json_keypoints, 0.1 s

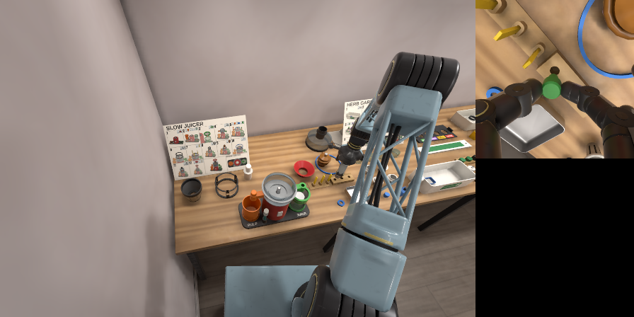R 689 -325 88, -6 3 -100, 84 -53 -7, 18, tips 0 -26 175, 30 94 176, 0 16 177, -30 95 177. Base. Camera 19 202 984, 65 0 -76, -1 -100 0
{"arm": {"points": [696.6, -328.8, 207.3, 673.3, -314.7, 88.9, 705.7, -335.2, 86.3], "thumb": [0.0, -25.9, 175.2], "index": [30.3, 94.2, 176.2], "middle": [0.0, 15.8, 177.3], "ring": [-30.3, 94.5, 176.6]}, "base": [0.0, 0.0, 0.000]}

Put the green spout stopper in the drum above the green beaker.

{"arm": {"points": [690.8, -319.2, 247.4, 673.4, -309.3, 128.5, 693.8, -321.7, 126.9], "thumb": [0.0, -17.5, 172.6], "index": [30.3, 94.2, 176.7], "middle": [0.0, 2.8, 172.3], "ring": [-30.3, 95.3, 176.2]}, "base": [0.2, 0.0, 0.000]}
